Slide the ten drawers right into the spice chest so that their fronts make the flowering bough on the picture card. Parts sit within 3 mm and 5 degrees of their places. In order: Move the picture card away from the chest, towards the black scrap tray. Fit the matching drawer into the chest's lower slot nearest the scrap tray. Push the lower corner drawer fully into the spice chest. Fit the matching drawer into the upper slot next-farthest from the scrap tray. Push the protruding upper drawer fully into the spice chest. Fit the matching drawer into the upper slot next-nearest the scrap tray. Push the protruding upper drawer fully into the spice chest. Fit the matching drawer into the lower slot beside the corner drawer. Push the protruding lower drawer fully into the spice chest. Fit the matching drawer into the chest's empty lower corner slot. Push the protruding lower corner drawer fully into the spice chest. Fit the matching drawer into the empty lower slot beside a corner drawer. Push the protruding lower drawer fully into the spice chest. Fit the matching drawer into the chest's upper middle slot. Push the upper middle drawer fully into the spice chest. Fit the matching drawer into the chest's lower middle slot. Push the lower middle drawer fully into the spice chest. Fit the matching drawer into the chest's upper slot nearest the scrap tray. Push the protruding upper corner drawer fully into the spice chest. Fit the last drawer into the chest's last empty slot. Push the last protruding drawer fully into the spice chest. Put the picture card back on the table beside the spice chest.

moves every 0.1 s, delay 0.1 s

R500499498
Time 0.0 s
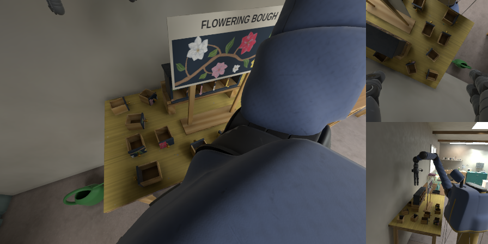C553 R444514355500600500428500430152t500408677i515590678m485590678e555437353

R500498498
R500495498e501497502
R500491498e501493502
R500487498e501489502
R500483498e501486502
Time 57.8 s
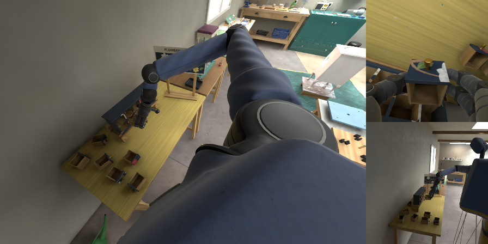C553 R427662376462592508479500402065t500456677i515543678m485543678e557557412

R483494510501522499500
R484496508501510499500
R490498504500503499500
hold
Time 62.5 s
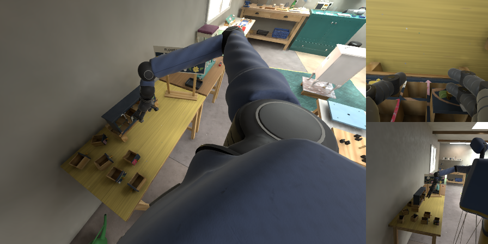C553 R428666391470594516453500412077t500449677i515549678m485549678e553559412

R480493509
R481493509
R484495507
R488497504
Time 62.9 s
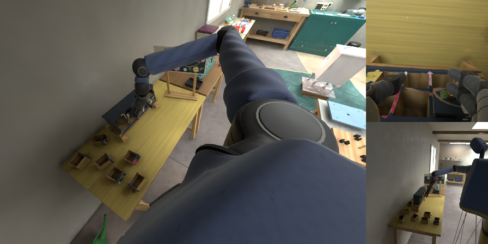C553 R421664396470594516453500412077t500449677i515549678m485549678e547558413

R492499503
R495499501
R501498498
R506498495e508498500
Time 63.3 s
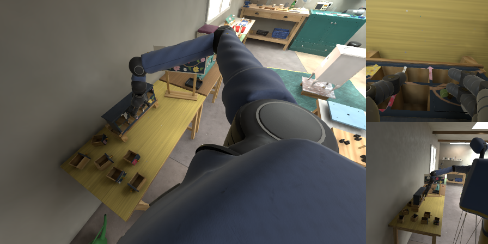C553 R417664397470594516453500412077t500449677i515549678m485549678e544559413

R506499495
hold
hold
hold
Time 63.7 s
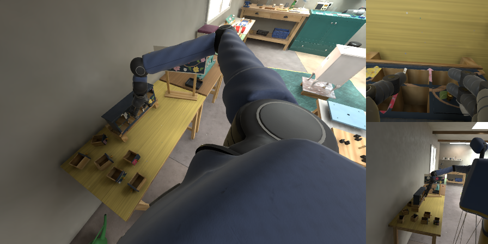C553 R419664396470594516453500412077t500449677i515549678m485549678e545558413

R508499491t500497500i500503500m500503500
R515501482
R511505469
R501510457500499501500
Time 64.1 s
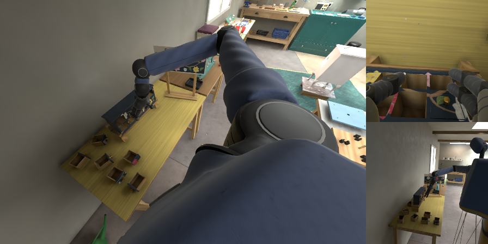C553 R423665392470594516452500412082t500447677i515551678m485551678e548558413

R493514448501499501500e477511502
R491516445e469512502
R491517442500499501500e465514499
R492516442500499501500
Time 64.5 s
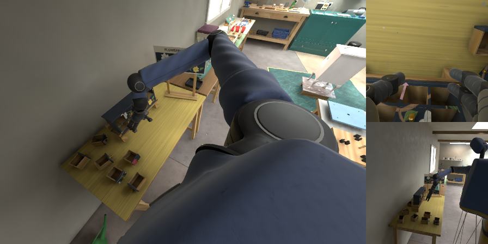C553 R420672370468593517453500411083t500447677i515552678m485552678e537563413

R493516443501499501500
R493517443501499501500
R492516443500499501500
R492514444500499501500e451518489
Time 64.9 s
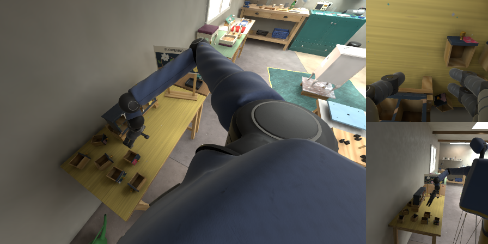C553 R417679346466592517455500411083t500447677i515552678m485552678e517571411

R494517453e457518488
R495520464500499500500e470520489
R498520479500499500500
R499515491
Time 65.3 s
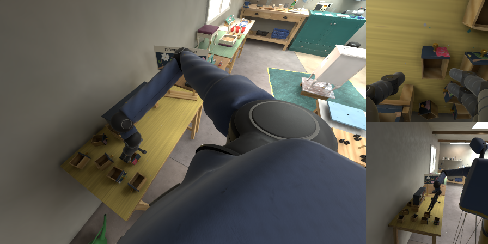C553 R415687329465592517456500410083t500447677i515552678m485552678e498579406

R501508497
hold
hold
hold
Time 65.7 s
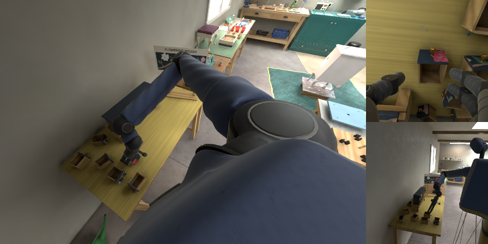C553 R415690328465592517456500410083t500447677i515552678m485552678e496583405

hold
R498507497
R497516495500499500500
R497524494
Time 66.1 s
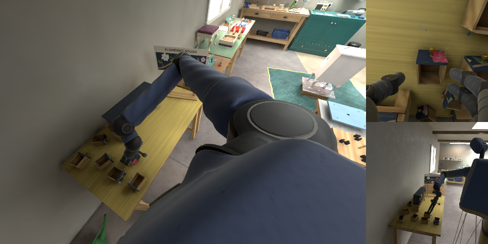C553 R414693327465592517456500410083t500447677i515552678m485552678e496584405

R497527495501499500500
R498525497t500504500i500497500m500497500
R499519498t500502500i500498500m500498500e511512500
R500509498t500505500i500496500m500496500
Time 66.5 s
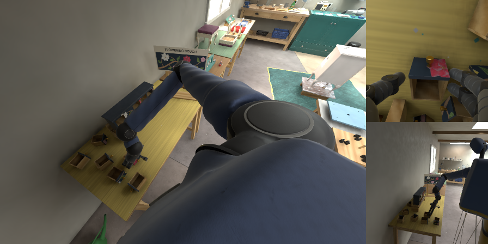C553 R413704326465592517457501410080t500448677i515551678m485551678e497593402

R500501498t500499500i500499500m500499500
Rt500499500i500501500
Rt500504500i500496500m500496500
Ri500495500m500495500
R500499499m500495500
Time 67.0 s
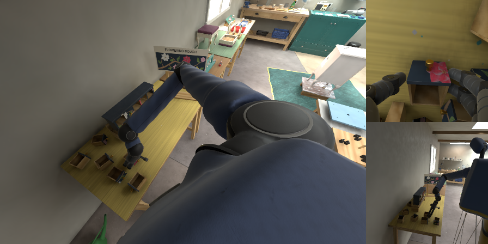C553 R413706326465592517458500409077t500449677i515549678m485549678e498594402

Rt500505500i500495500m500495500
Rt500502500i500499500m500499500
Rt500508499i500495499m500495499
Rt500513497i500490498m500490498
Rt500516497i500488498m500488498
R500497498m500488498
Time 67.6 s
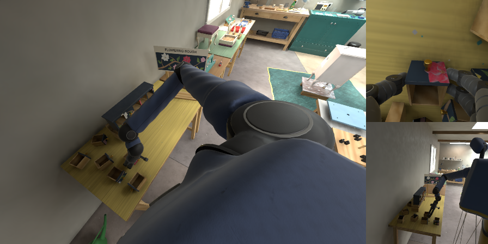C553 R413706326465592517458500409066t500456676i515544678m485544678e498594402

R500492498t500516497i500487498m500486498
R500484498m500487498
R500476498
R500471498
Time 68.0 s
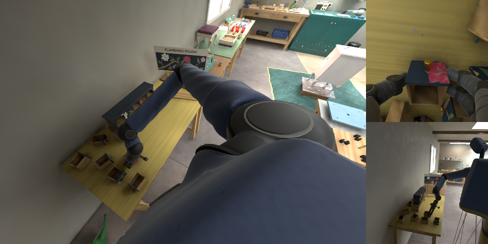C553 R413703326465592517457500409065t500456676i515543678m485543678e497593403

R500473498500500500500t500515497i500488498m500488498e497480505
R500480498
R499489499t500514498
Ri500489499
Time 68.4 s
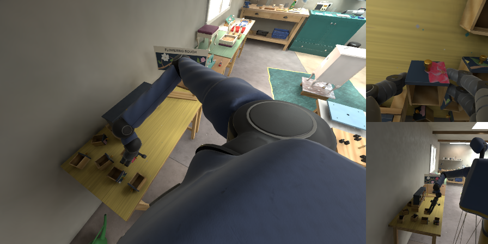C553 R413693326464592516458500409065t500456676i515543678m485543678e495585404

hold
R501499498
hold
hold
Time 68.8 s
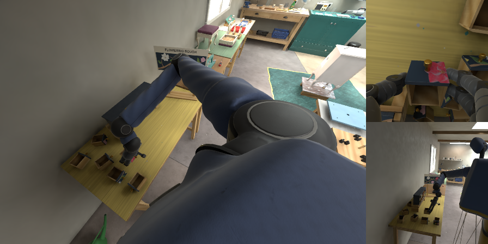C553 R413692326465592517458500409065t500456676i515543678m485543678e495585404

hold
R500499497
hold
hold
hold
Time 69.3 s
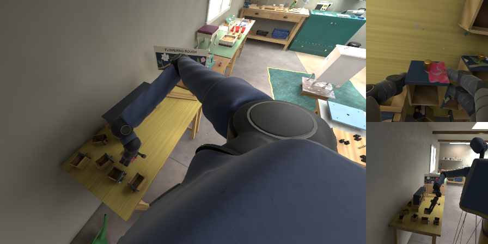C553 R413692326465592517458500409065t500456676i515543678m485543678e494585404

R501488501
R504478506
R509476520
R513480535500501500500
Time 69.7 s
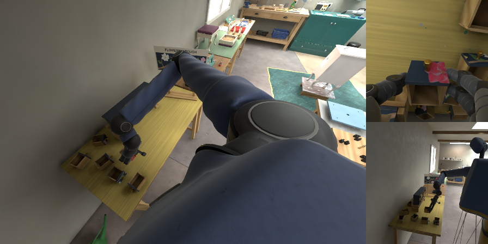C553 R414686328464592517458500409065t500456676i515543678m485543678e496581405

R518483546e566481517
R520485551500501500500e571482514
R520483553e571482509
R520482551500501500500e569483505
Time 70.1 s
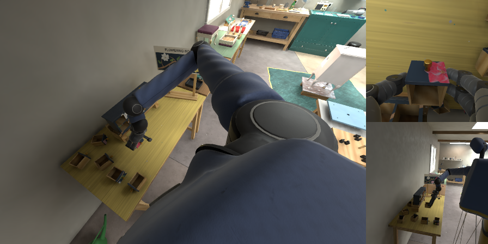C553 R422680348465592517456500410065t500456676i515543678m485543678e519573411

R520481550501502501500e567484502
R520483550e564486498
R521484551500502500500e560488495
R520483553e556488493
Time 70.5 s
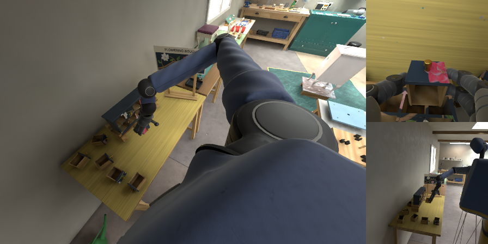C553 R430673371465592518455500411065t500456676i515543678m485543678e546566412

R518483553e550488492
R516483553501501501500e544488491
R518483552501502501500e541490490
R518483550e536490490
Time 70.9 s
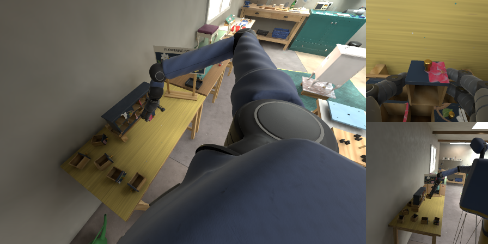C553 R438666395465592518453499412065t500456676i515543678m485543678e566560409

R511485544501501500500e523494493
R501488537e509497497
R493493525e497500500
R489496514e492499502
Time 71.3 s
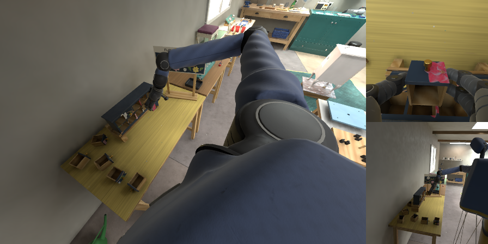C553 R441661413465592519452500412065t500456676i515543678m485543678e576557407

R492497505
R497498500
hold
hold
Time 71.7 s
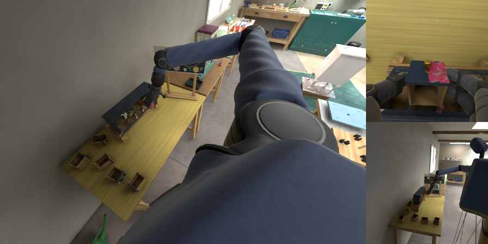C553 R439661416465592519452500412065t500456676i515543678m485543678e574557407

hold
hold
hold
hold
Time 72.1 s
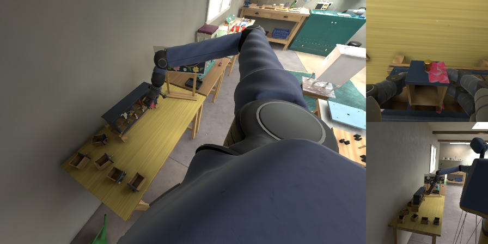C553 R438661416465592519452500412065t500456676i515543678m485543678e574557408

hold
R499497498
hold
hold
hold
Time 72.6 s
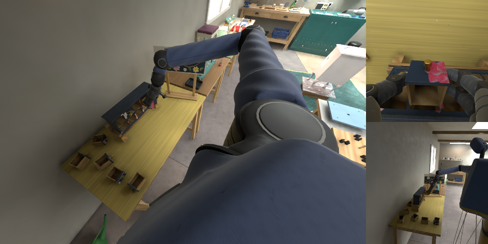C553 R438661416465592519452500412065t500456676i515543678m485543678e573557408

R497499501
R493499502499500500500
R491499503
R491498503
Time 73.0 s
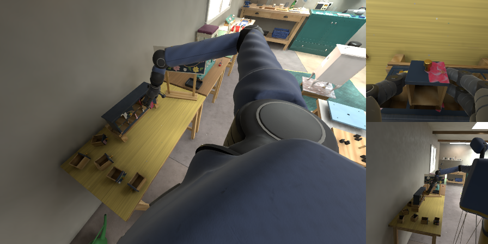C553 R436661417465592518452499412065t500456676i515543678m485543678e572557408

R490498504
R489498504
R486498505
R485498506501500500500
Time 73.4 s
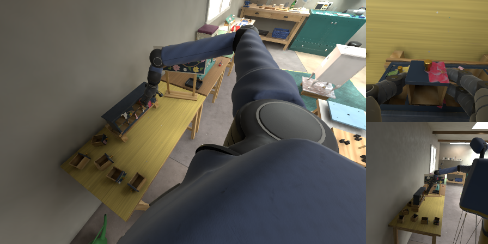C553 R432661419465592518452499412065t500456676i515543678m485543678e568557409

R488498505
R491497503m500489499
R496497501
hold
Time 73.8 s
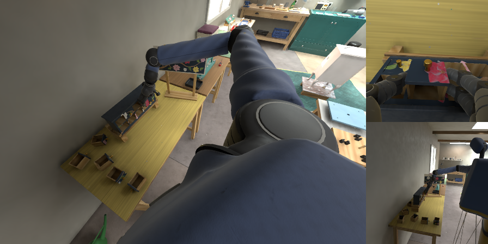C553 R427661422465592519452500412065t500456676i515543678m485543678e563557410

R500498498
hold
Rt500510499i500492499m500492499
Rt500503500i500497500m500497500
Rt500499500i500501500m500501500
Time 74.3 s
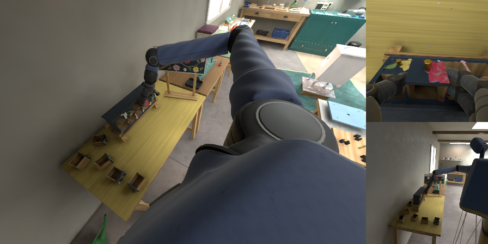C553 R427661422465592519452500412065t500456676i515543678m485543678e562558410

Rt500498500i500502500m500502500
Rt500497500i500504500m500504500
Rt500496500i500504500m500504500
Rt500496500i500504500m500504500
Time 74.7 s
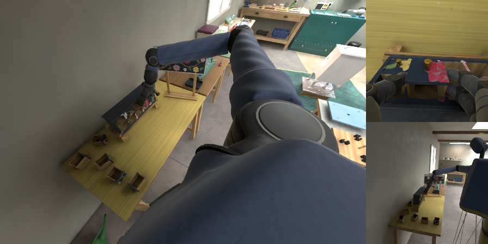C553 R427661422465592519452500412070t500453677i515545678m485546678e562558410

hold
hold
hold
R501499498
R506499495
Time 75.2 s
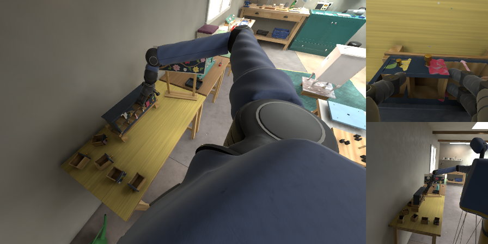C553 R427661422465592519452500412077t500449677i515549678m485549678e562558410

R513500492499500499500
R522503487499499498500
R529506485499499497500e520500495
R534507491499499497500e523498493
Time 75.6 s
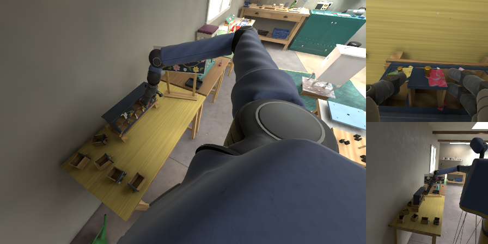C553 R434663418467593518452500412077t500449677i515549678m485549678e567558409

R534507501499500497500
R528507511
R518506518
R506502518
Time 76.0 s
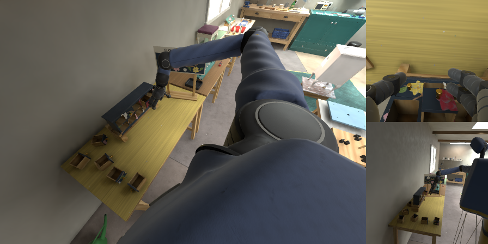C553 R447667421470594517452500412077t500449677i515549678m485549678e577558407

R496499514
R487496510
R482493509500500500500
R480493509
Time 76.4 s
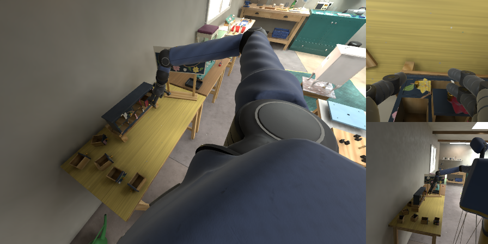C553 R444667427470594516453500412077t500449677i515549678m485549678e576558407

R481493509e483498505
R485495506e485498504
R489497505e489500503
R492498503e492503502
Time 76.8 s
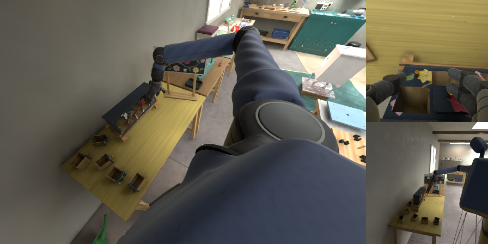C553 R437665431470594516453500412077t500449677i515549678m485549678e569557409

R495498502e495502501
R501498498e501499500
R506498494e507501498
R506498494e507503498
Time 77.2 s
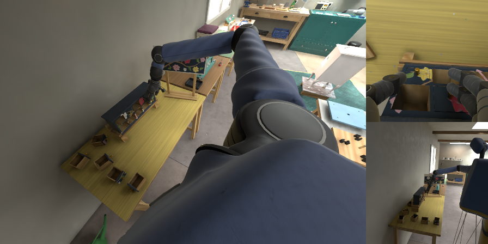C553 R436664431470594516453500412078t500449677i515549678m485550678e567556409

hold
R501501498
hold
hold
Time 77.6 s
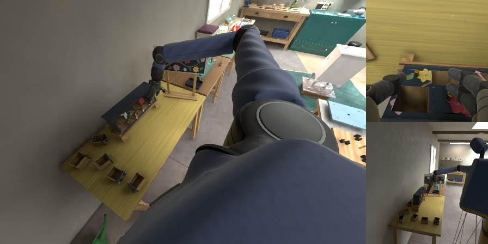C553 R438664431470594516453500412077t500449677i515549678m485550678e568557409

R500498498
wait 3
R507499490t500497500i500503500m500502500
R512500479
R506502466
